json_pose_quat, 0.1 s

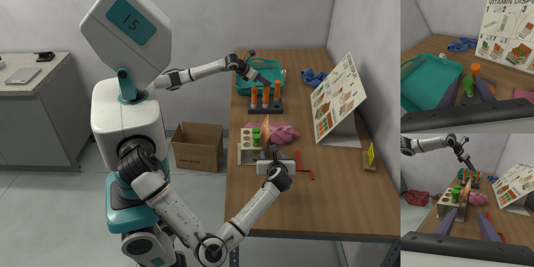R 537 -79 123, 30 85 -42, 95 -33 2, 60. L 721 417 146, 75 17 -64, 22 -98 0, 48. Base. Camera 120 -895 966, 14 77 -63, 97 -24 -8
{"right": {"position": [0.537, -0.079, 0.123], "rotation": [0.306, -0.684, -0.494, -0.442], "gripper": 0.060}, "left": {"position": [0.721, 0.417, 0.146], "rotation": [0.047, -0.900, -0.098, -0.421], "gripper": 0.048}, "base": [0.000, 0.000, 0.000]}

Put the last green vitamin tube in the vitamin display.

{"right": {"position": [0.538, -0.079, 0.123]}, "left": {"position": [0.720, 0.417, 0.147], "rotation": [0.047, -0.901, -0.098, -0.420], "gripper": 0.008}}
